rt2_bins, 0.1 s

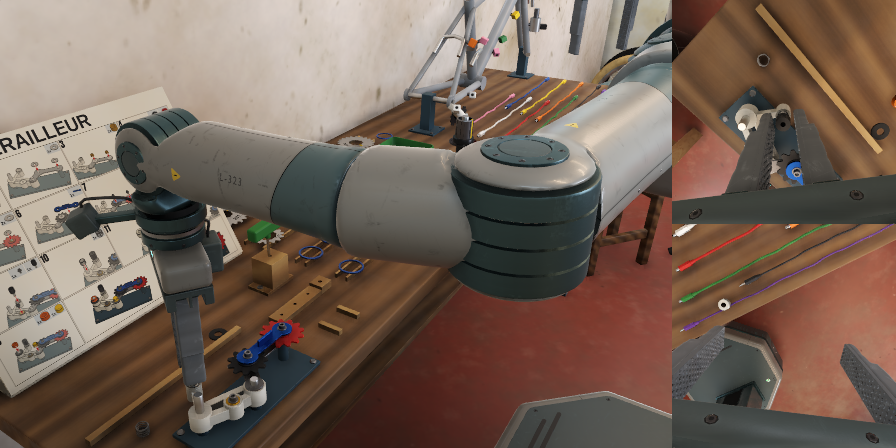R 326 -500 1009, 0 0 -100, -56 -83 0, 128. L 457 694 847, 0 0 -100, 83 -55 0, 22. Base. Camera 3 1075 1323, 49 -74 -46, -83 -56 0

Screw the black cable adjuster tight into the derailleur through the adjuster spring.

0 128 128 128 128 128 128 0 128 128 128 128 128 170 210 128 128 128
